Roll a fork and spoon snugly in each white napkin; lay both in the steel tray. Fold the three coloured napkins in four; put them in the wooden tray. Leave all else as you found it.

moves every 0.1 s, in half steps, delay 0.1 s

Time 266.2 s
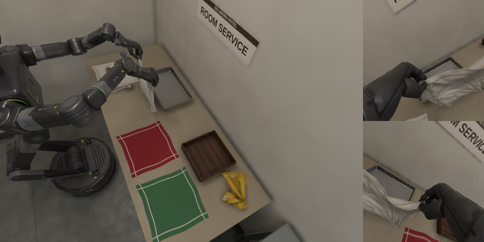C556 R475689444509599514589486542000t517549620i523559626m503553624r487551622l472553609e417642354 L450689495520597489411514456000t516451620i523445626m504447624r488450622l472448609e353686511

hold
hold
L498498501
hold
R496496501
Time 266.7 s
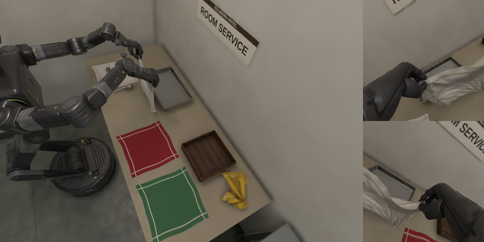C556 R475689444509599514589486543000t517549620i523559626m503553624r487551622l472553609e417643353 L450689495520597490411514457000t516451620i523445626m504447624r488450622l472448609e353685510

R494496502500498500500
hold
hold
hold
hold
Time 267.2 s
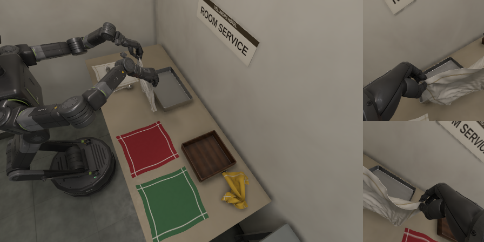C556 R475689444509599514589486543000t517549620i523559626m503553624r487551622l472553609e417643353 L450689495520597490411514457000t516451620i523445626m504447624r488450622l472448609e354685510

hold
hold
hold
hold
hold
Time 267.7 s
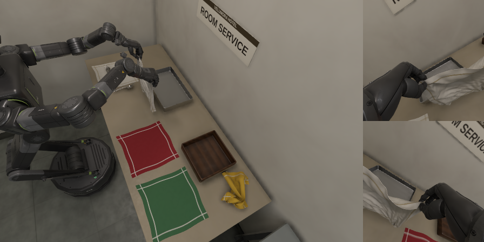C556 R475689444509599514589486543000t517549620i523559626m503553624r487551622l472553609e417643353 L450689495520597490411514457000t516451620i523445626m504447624r488450622l472448609e354685510

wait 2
R493508498 L494508500
R491520496 L489520497
R486532494 L482530497502500499500
R481536491 L478536496
R473544487501500498500 L473544491
R469550484e500510479 L468548488501500498500
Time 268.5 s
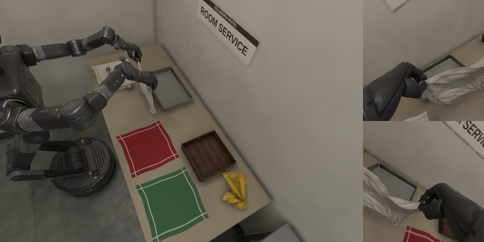C556 R472695443509599514589486543000t517549620i523559626m503553624r487551622l472553609e417645351 L447695494520597491411515457000t516451620i523445626m504447624r488450622l472448609e351690512

R466552482501500498500 L465550485
R464548483 L463550485
R462548481 L461548486502500499500
R462548481499500498500 L461548486
R462548481501500498500 L460548482501500498500
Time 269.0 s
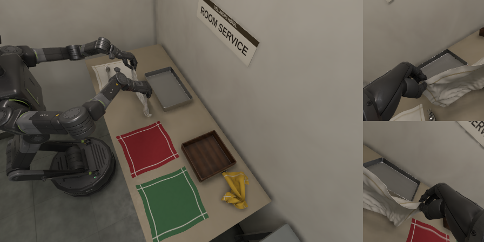C556 R464708438511598515589483543000t517549620i523559626m503553624r487551622l472553609e418649345 L439708491522597492411517457000t516451620i523445626m504447624r488450622l472448609e343702515

R462546481 L460548482e463530510
R459546480 L458546483502500499500
R457544481499500498500 L458544483502500499500
R457546481499500498500 L457546481
R459544480501500498500e500520485 L460544482501500498500
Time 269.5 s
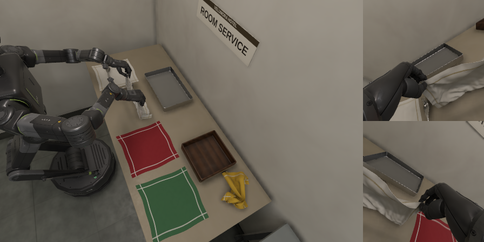C556 R454721433513598516588482543000t517549620i523559626m503553624r487551622l472553609e418655339 L428721486523597494412518457000t516451620i523445626m504447624r488450622l472448609e333710518

R459544480 L457544481
R457542479501500498500 L457542481
R455542479 L457542481502500499500
R455542479 L457542481
R457542479499500498500 L455542479501500498500
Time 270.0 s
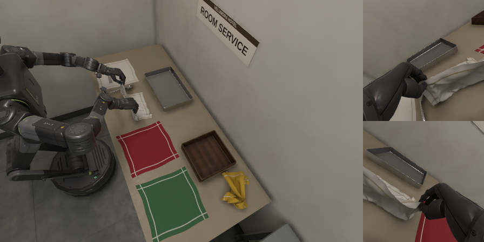C556 R443733428515597517588479543000t517549620i523559626m503553624r487551622l472553609e418662335 L418733481525597495412520457000t516451620i523445626m504447624r488450622l472448609e324718518

R457542479501500498500 L455542479
R455542479e500528492 L455542479501500498500e463520502
R455540479e498526494 L455540479e465516499
R455538479499500498500e499530496 L455540479502500499500e464518497
R454538477501500498500e496534495 L454538477502500499500
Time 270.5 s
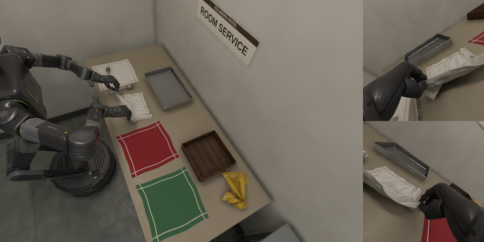C556 R432745422516597518588478542000t517549620i523559626m503553624r487551622l472553609e418671333 L406745476527596496412523457000t516451620i523445626m504447624r488450622l472448609e314724518

R452540478501500498500e497536497 L454540475
R452536478e497534497 L454536477501500498500
R452536478499500498500e496536499 L452538478
R453534480501500498500e492544492 L452534478502500499500
R457532481e488548485 L457530479502500499500
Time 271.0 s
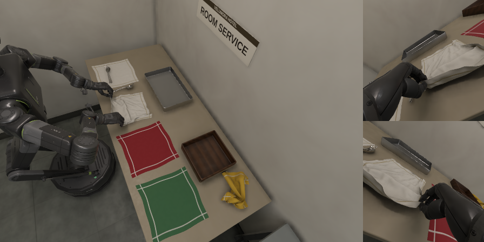C556 R420755417518597518587476542000t517549620i523559626m503553624r487551622l472553609e417680331 L395755470528596498413524458000t516451620i523445626m504447624r488450622l472448609e304729516

R464526481 L464526481
R473516485 L472518487
R479510491 L479512491502500499500
R489506497
R496502499499500498500
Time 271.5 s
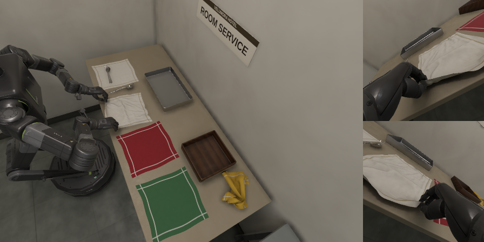C556 R412761412519596519587475542000t517549620i523559626m503553624r487551622l472553609e415688329 L386761466529596499413526458000t516451620i523445626m504447624r488450622l472448609e297732514

L500498500
hold
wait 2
R501500502
R502500501
hold
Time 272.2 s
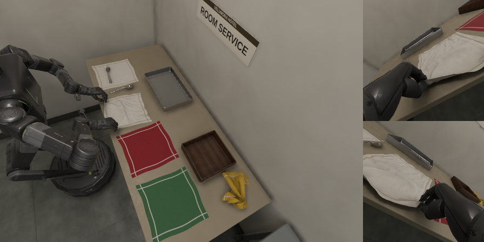C556 R411761412519596519587474542000t517549620i523559626m503553624r487551622l472553609e415689329 L385761465529596499413526458000t516451620i523445626m504447624r488450622l472448609e297732514

hold
hold
L496506501
L492512502t503481490i496517492
L490510503t502489495i497512495m500503499r500497500l500497500
L492504502t501502501i499505498m500499500r500494500l500495500
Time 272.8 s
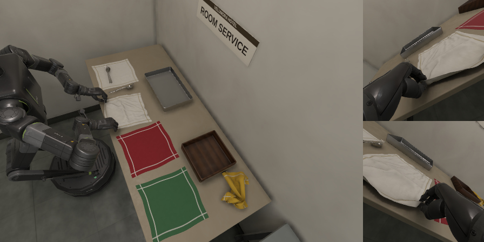C556 R412761412519596519587474542000t517549620i523559626m503553624r487551622l472553609e415689329 L384763466529596499413526458000t514451620i521444626m504447624r488450622l472448609e296733514

L494498500t501518504i501494500m500491501r500487500l500487500
R500500500 L494494500t501515505i499498500m500496501r500494500l501494500
L492488500t501520504i499493500m500492501r500492500l501492500
L492480502t500506501i500497500m500498500r500498500l500498500
L495472505t500507500i500493500m500493500r500493500l500493500
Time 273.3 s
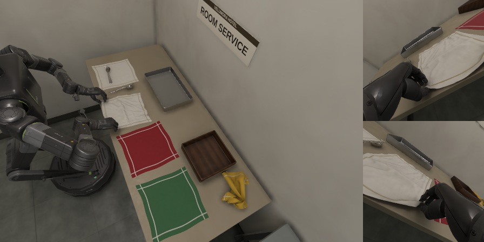C556 R412762412519596519587474542000t517549620i523559626m503553624r487551622l472553609e415689329 L383762466529596499413526458016t515469625i521439626m504438626r487439622l473437610e294732514

L498464509t500509500i500489500m500490500r500491500l500491500
L502462514t500510500i500489500m500489500r500491500l501490500
L505464517500502500500t500499500i500501500m500501500r500499500l500499500
L510468522501514504500t500501500i500499500m500499500r500497500l500497500
L514472527505526509500t500503500i500497500m500497500r500496500l500496500e509446547
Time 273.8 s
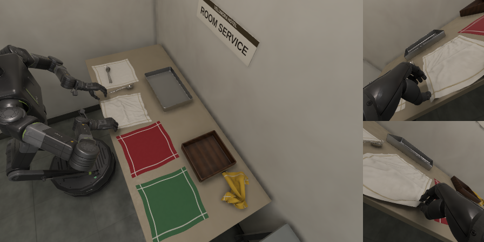C556 R412762412519596519587474542000t517549620i523559626m503553624r487551622l472553609e415689329 L383753469528596499412525459031t515476625i521430626m504430626r487430622l473428610e295730517

L517476531506532513500
L519478532506536513500
L519482532506536513500
L519484532505534511500r500499500
L519486532503534512500
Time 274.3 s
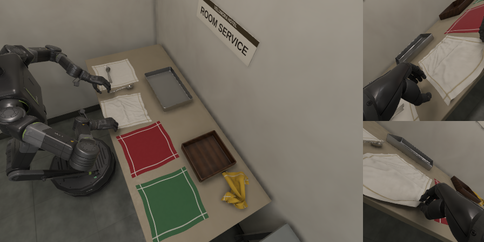C556 R412762412519596519587474542000t517549620i523559626m503553624r487551622l472553609e415689329 L387748477517599497402516489040t515481625i521425626m504426626r487426622l473423610e297715528

L519488532503534512500
L520490534506534513500
L521492532506532513500t500501500l500499500
L518494528505530511500
L515496523504526507500
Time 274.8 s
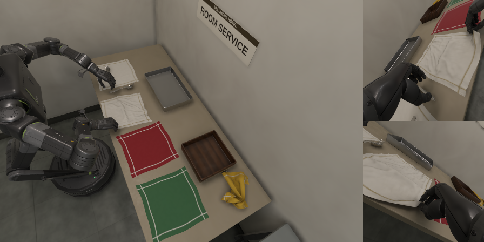C556 R412762412519596519587474542000t517549620i523559626m503553624r487551622l472553609e415689329 L392745486505600498402505519041t515481625i521425626m504426626r487425622l473423610e300704534

L512496520504520505500
L508496512502514506500
L504498505
hold
hold
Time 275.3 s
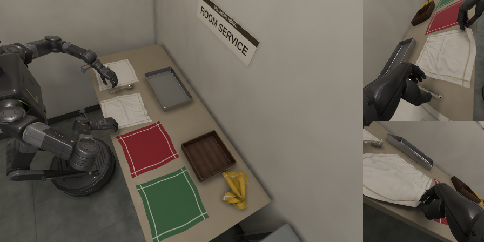C556 R412762412519596519587474542000t517549620i523559626m503553624r487551622l472553609e415689329 L395745489500600500405500533041t515481625i521425626m504426626r487425622l473422610e303701535

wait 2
Lt500503501i499495501m500504498r500501499
Lt500512501i498485501m501518487r501513494l500504499
Lt500523500i496477500m501528470r502530476l504526490
Lt500525498i495478498m502523460r502532457l506538471
Lt500519497i496484497m501512467r503519454l505530457
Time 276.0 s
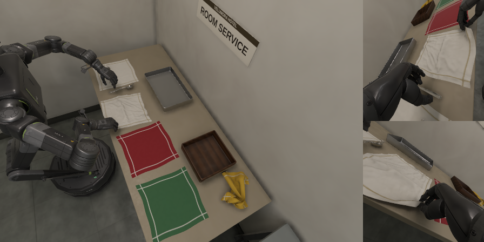C556 R412762412519596519587474542000t517549620i523559626m503553624r487551622l472553609e415689329 L395745489500600500405500532051t515493626i519411627m505444611r487441614l474432608e303701535

Lm501504480r502506473l503512463
Lr500501491l500500481
Lm500500495r500500498l501500495
L500498500500502500500t500498501i500503501r500499496l500500497
L503498503500506500500t500492501i500508501r500499496
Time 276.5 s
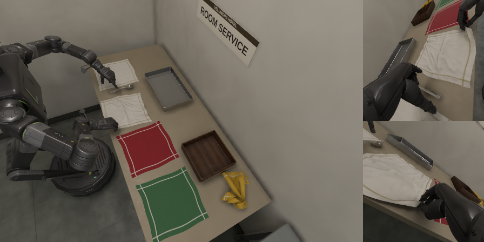C556 R412762412519596519587474542000t517549620i523559626m503553624r487551622l472553609e415689329 L395745489500600500405500532070t515512623i515396624m506457576r490461570l478461562e303701535

L510498508499512498500t500489501i500512501
L515498510499518498500t500487501i500511498
L521500515500524500500i500510491
L526502518502530501500i500511484
L528502519502534499500t500499497i501510484
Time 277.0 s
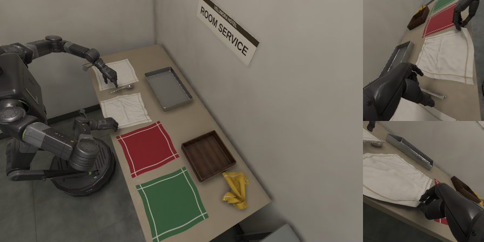C556 R412762412519596519587474542000t517549620i523559626m503553624r487551622l472553609e415689329 L398745492500600499410501544047t515497626i515413623m506456574r490460566l478461560e305700535

L531504521500534500500t500495493i501509491
L529506521500534500500t501490486i501504497
L528510519500536500500t501489484i501504500
L528512517500536500500t501490488i501505500
L526514518502534499500t501491494
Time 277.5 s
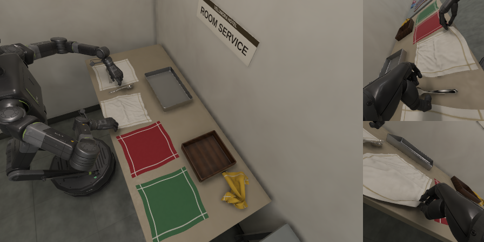C556 R412762412519596519587474542000t517549620i523559626m503553624r487551622l472553609e415689329 L406747497500600500428500570030t516486612i516425608m506456574r490460566l478461560e315701532

L523518516501534498500t499500500i500503499l501500499
L520524513499534498500t500494498i501509497m500500498r500500498l501499498
L518526512500532500500t500498499i500503500m500501500r499500500l501500500
L513526509502522499500t501497499m500500501
L507522504t501497500i500500501r500500501l500500501e516500491
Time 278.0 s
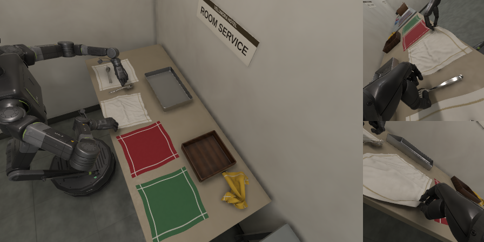C556 R412762412519596519587474542000t517549620i523559626m503553624r487551622l472553609e415689329 L412753501500600499453500588017t516477606i518435606m506456573r490460565l479461559e327703526

L501518502t501496500
L501510502t501495500
L501506502t500497499i500504499m500500499r500500499l500500499
L500502500t500495498i501507498m500500497r500500497l500500497
Lt500501500i500500501m501500500r500501500l500501500
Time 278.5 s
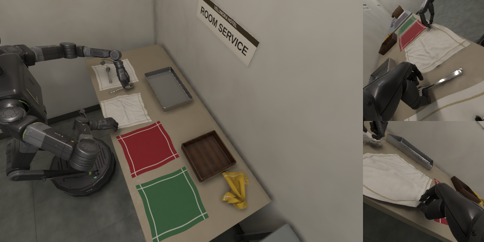C556 R412762412519596519587474542000t517549620i523559626m503553624r487551622l472553609e415689329 L413758502500600500456500590012t517472606i518435607m506456574r490460566l479461560e330703524

Lt500500501m500500501r500500501l500500501
Li499496501m500500502
Lt500500501
L498500501
L498512501
